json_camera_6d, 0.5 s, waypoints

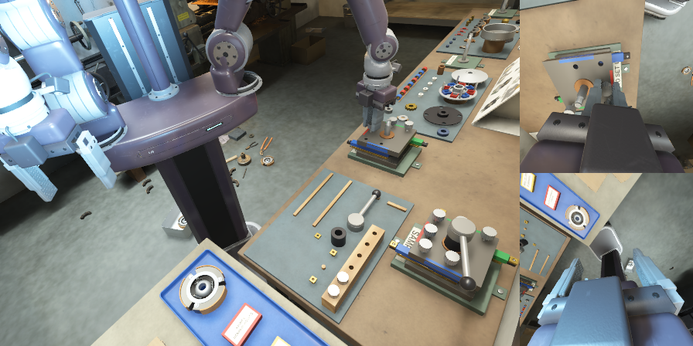R -299 19 478, 17 73 67, -98 20 2, 94. L 323 -142 839, 16 72 67, -50 -53 68, 21. Base. Camera 613, -16 -73 -67
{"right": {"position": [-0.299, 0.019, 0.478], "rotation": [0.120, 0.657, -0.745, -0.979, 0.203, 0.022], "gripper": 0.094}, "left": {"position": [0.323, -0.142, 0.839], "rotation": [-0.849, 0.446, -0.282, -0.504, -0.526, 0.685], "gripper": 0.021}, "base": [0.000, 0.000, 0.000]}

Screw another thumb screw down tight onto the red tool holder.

{"right": {"position": [-0.298, 0.019, 0.478], "rotation": [0.120, 0.658, -0.744, -0.979, 0.203, 0.022], "gripper": 0.094}, "left": {"position": [0.324, -0.142, 0.840], "rotation": [-0.981, 0.190, 0.027, -0.109, -0.663, 0.740], "gripper": 0.036}, "base": [0.000, 0.000, 0.000]}
